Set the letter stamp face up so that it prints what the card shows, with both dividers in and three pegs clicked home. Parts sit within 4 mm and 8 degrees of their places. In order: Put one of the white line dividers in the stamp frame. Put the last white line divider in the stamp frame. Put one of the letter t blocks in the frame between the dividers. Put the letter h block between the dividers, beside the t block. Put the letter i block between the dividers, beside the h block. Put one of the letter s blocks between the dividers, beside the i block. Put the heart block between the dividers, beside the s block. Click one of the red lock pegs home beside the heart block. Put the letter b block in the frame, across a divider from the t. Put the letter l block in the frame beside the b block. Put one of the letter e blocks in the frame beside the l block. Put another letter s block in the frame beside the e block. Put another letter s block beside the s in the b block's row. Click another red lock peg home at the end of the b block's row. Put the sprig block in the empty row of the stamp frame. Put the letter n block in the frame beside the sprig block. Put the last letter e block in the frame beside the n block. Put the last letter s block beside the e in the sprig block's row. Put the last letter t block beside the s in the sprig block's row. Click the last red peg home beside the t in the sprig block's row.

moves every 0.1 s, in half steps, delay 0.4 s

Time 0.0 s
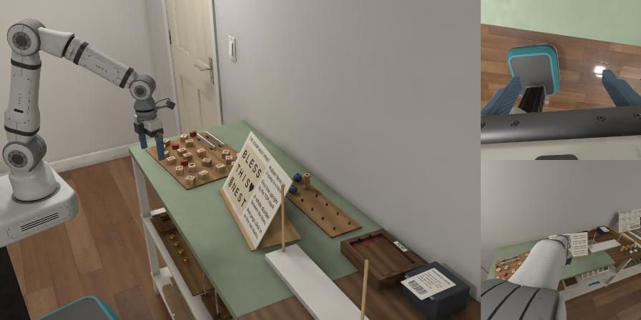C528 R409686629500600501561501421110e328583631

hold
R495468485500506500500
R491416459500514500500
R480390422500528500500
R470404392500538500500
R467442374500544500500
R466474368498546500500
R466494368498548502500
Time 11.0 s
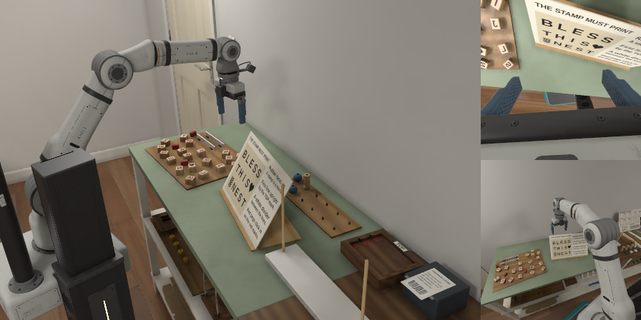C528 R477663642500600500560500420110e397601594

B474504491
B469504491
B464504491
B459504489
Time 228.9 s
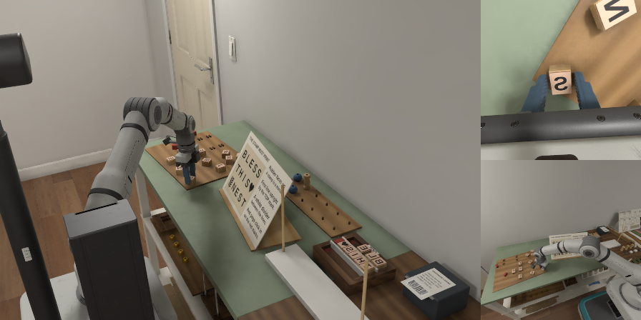C528 R431739673500600500536500593036e415636593

R500496498
R500486498
R500470500
R500454500
R506440497500502500500
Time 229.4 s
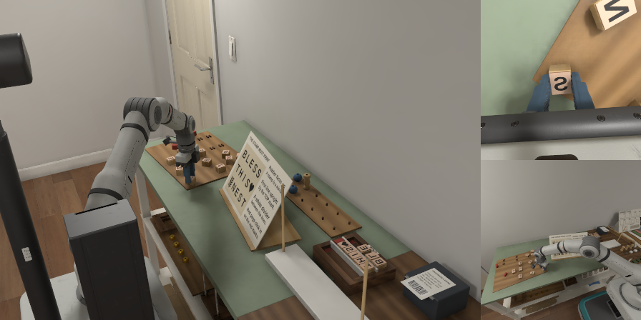C528 R431739673500600500536500593027e415636593

R521430484500510500500
R543422468500520500500
R569418445500532500500
R587418431500540500500
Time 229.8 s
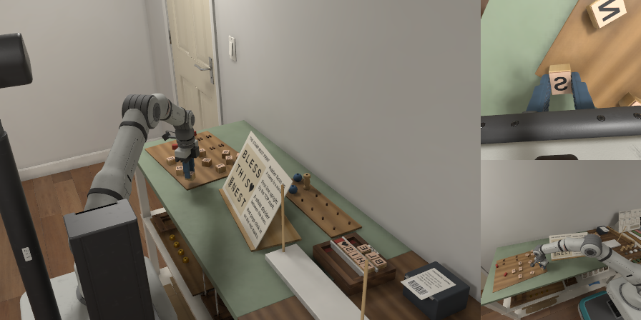C528 R431732673500600500536500593027e414633591

R596428426500544500500
R596436426498544500500
R596436424498546500500
R596430424498546500500
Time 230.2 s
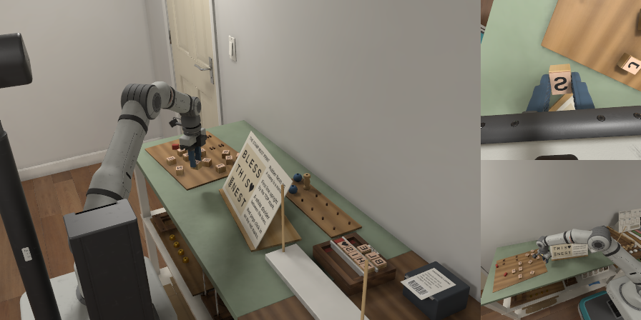C528 R441717665500600501551500586027e417623584

R598424423500544498500
R598420425500544498500
R596418426498544500500
R598420425498546500500
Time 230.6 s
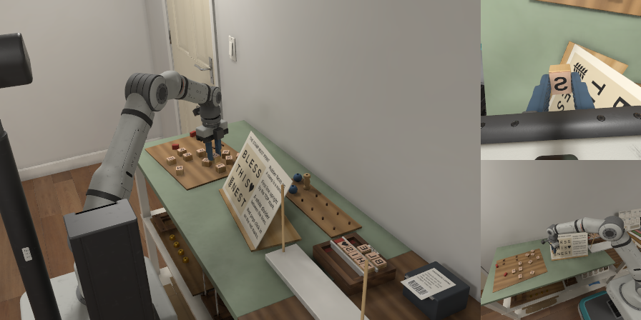C528 R461703650500600500576500565027e425612572

R598428425500546500500
R599434427500544500500
R600446425500544500500
R601458427498544498500
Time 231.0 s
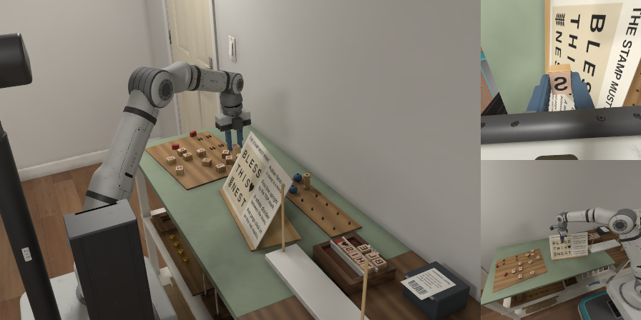C528 R480687634500600500592500539027e431604560

R601476427498544498500
R599492427500544500500
R598512425500546500500
R596528424500546500500
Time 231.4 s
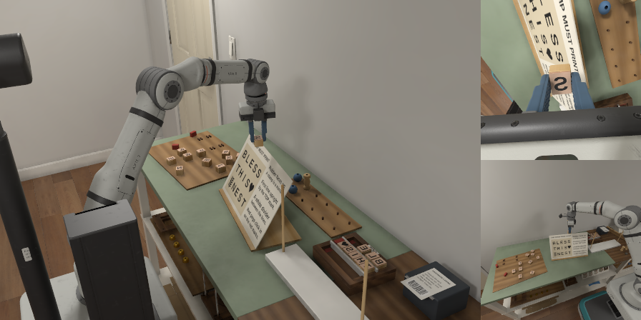C528 R501674619500600501600500508027e438602552

R590546423500544498500
R588562423500544498500
R584574422500544498500
R582582422500544500500
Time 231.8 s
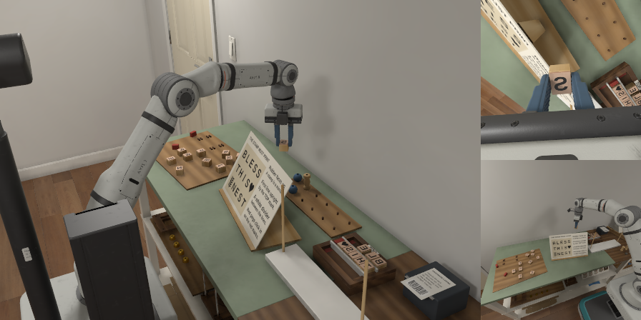C528 R521674604499600500597501477027e447605547

R577588419500544500500
R575590419500544498500
R575588419500544498500
R575584419500544498500
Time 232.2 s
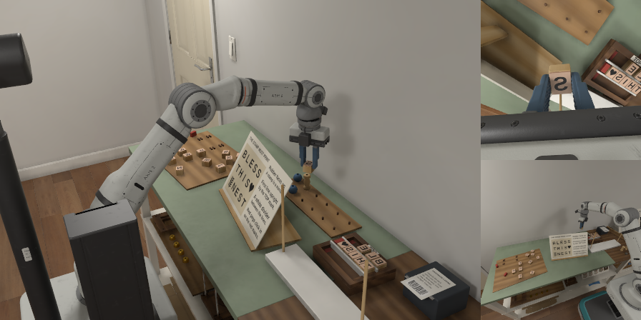C528 R538687589500600500585500448027e458611542

R577584419500546500500
R574582424500544500500
R558574439500534498500
R539558458500522498500
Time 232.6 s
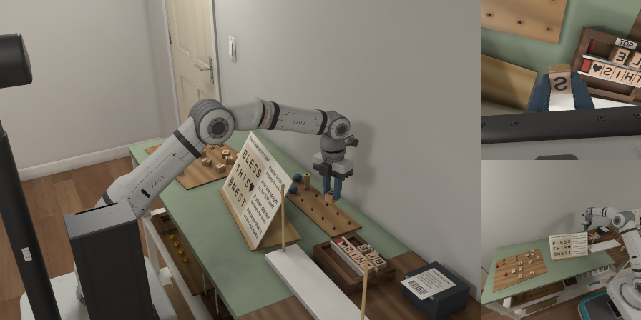C528 R553705573500600500565500424027e470621537

R519540480500512498500
R507530495
R500518500
hold
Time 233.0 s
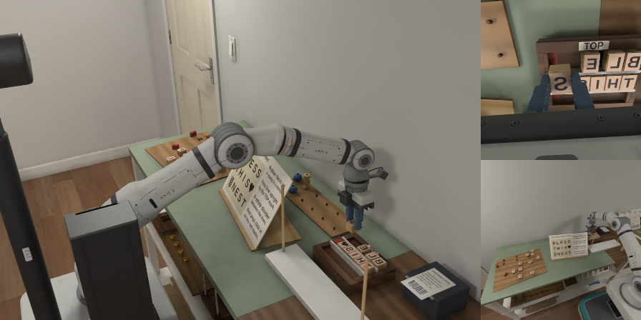C528 R567720558500600500542500409027e481635532

hold
hold
hold
R500502500
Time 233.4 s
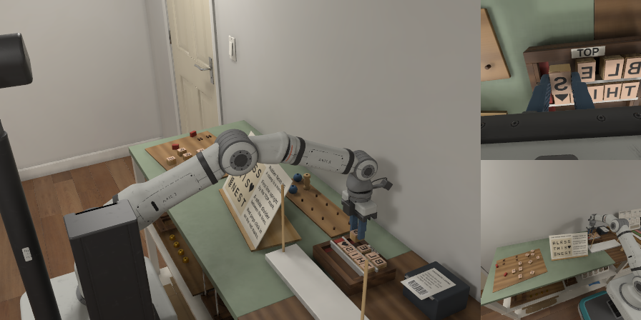C528 R568726557500600500539500408027e484640531

R500506500
R500510500
R500512500
R498512500500498500500
R498512500
R496510501
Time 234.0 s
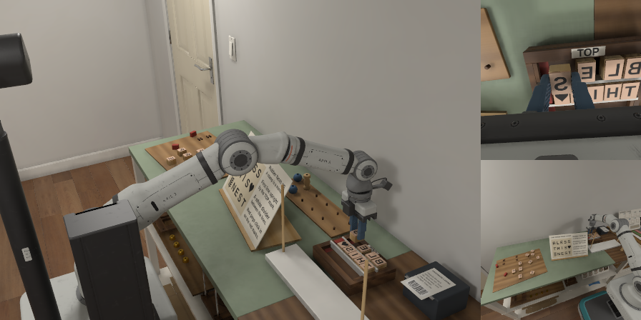C528 R568726557500600500539500408027e484640531

R498510500
R500510500
R500510498
R500510498
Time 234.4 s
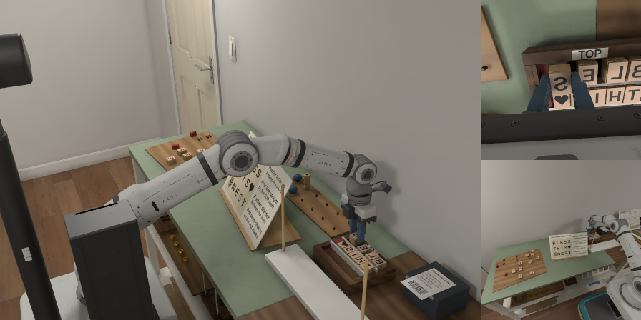C528 R568729557500600500540500408027e484640531

R501510496
R503510493
R504508491
R504506491
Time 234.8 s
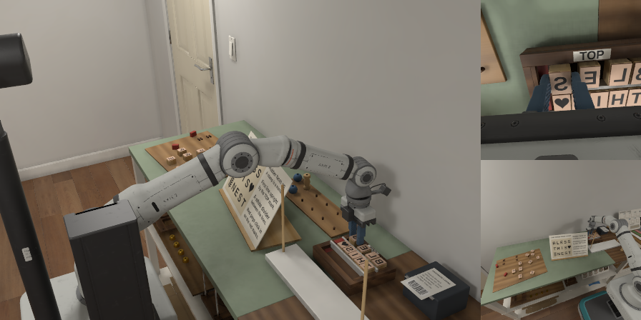C528 R568731557500600500540500408027e484641531

R504504491
R503502491
hold
hold
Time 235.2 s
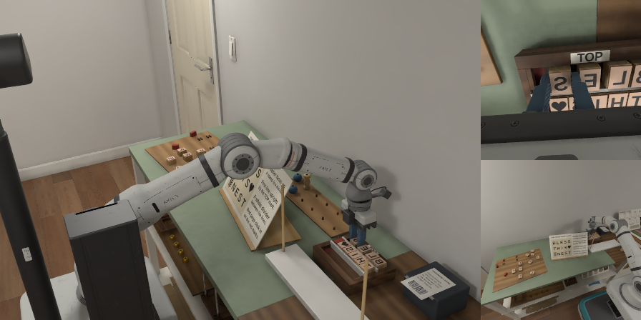C528 R568733556500600500540500408027e485642530

hold
hold
hold
R500498498
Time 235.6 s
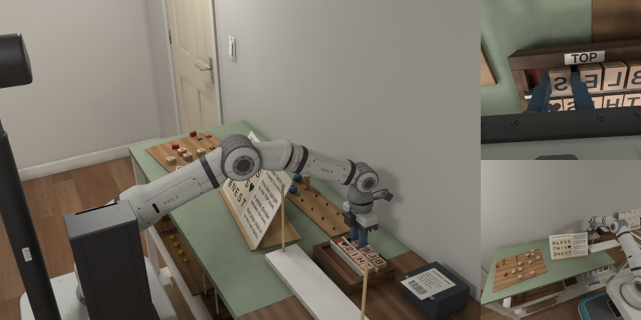C528 R569734554500600500540500408027e485643530

R503498495
R504498491
R504500489
R504500487
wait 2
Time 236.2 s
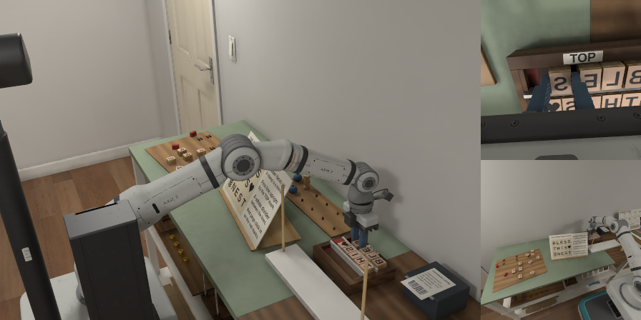C528 R569733553500600500540500408027e485642529

hold
hold
R501472496
R501446496
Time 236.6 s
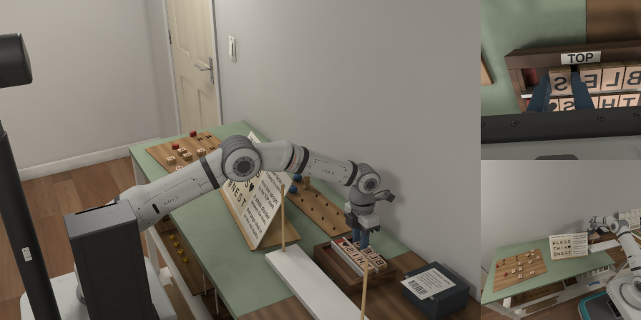C528 R570733552500600500540500408027e486643529

R499450506500502500500
R495480517
R497500519
hold
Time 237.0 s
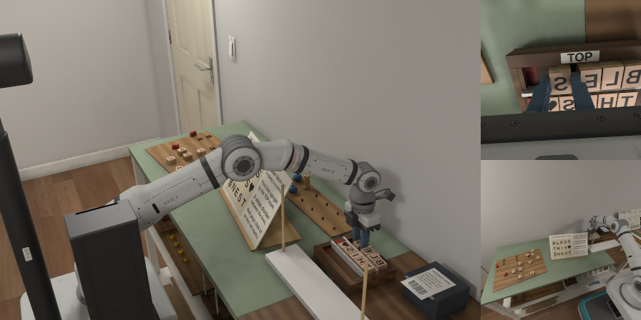C528 R570730552500600500540500408027e485642528

hold
hold
hold
R498498502
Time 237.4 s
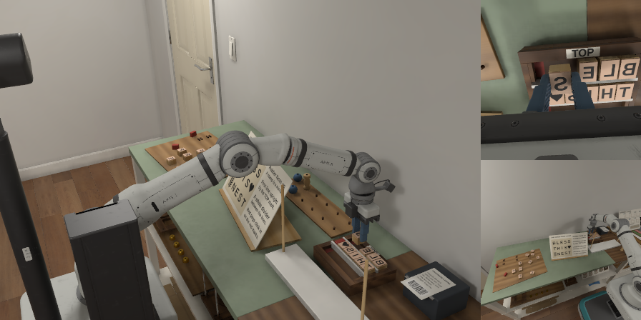C528 R570726554500600500539500408027e484640529

R497500507
R496502511
R494502513
R496502509
R497506505
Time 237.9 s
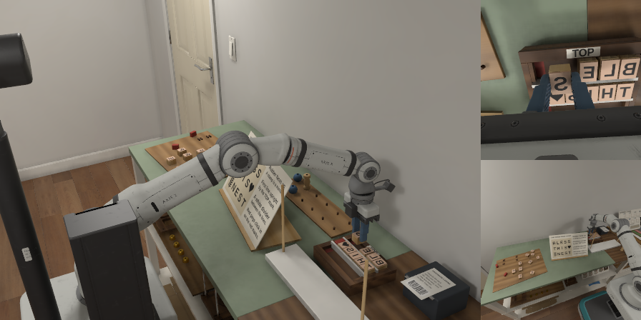C528 R569726554500600500539500408027e484640529

R498510500
R500512500
R500512500
R498512498
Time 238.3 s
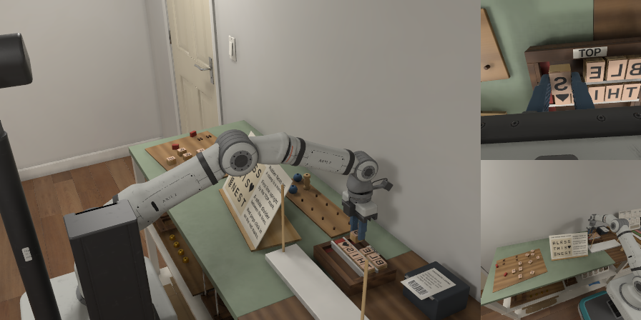C528 R569726557500600500539500408027e484640531

R496510499
R498510498
R500510500
R500512500
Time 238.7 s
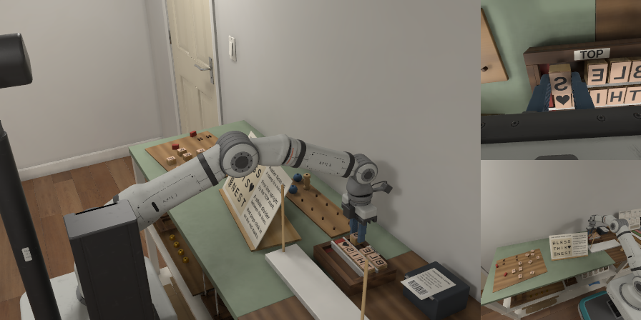C528 R568729557500600500539500408027e484641531

R502510498
R503508493
R504506489
R504506489
